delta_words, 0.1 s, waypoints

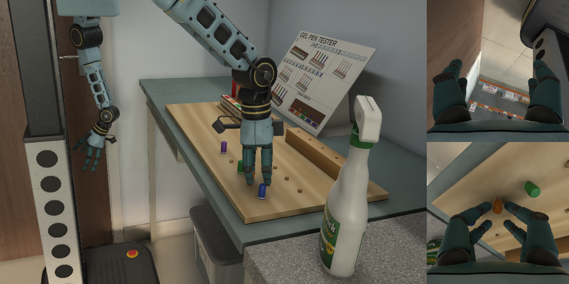R 115 369 685, 14 99 -3, 19 0 98, 20, tips 18 -18 131, 19 18 131, -19 18 131, -19 -19 131. L -499 680 1343, -51 86 -8, 55 25 -79, 112, tips 19 66 131, 19 -66 131, -19 -66 131, -19 66 131. Base. Camera 1323, 2 40 92, 100 -5 0

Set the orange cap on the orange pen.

R up 1 close 8t500505500i500495500m500496500r500504500 L down 1 tipaway 0r500500500 B500500500
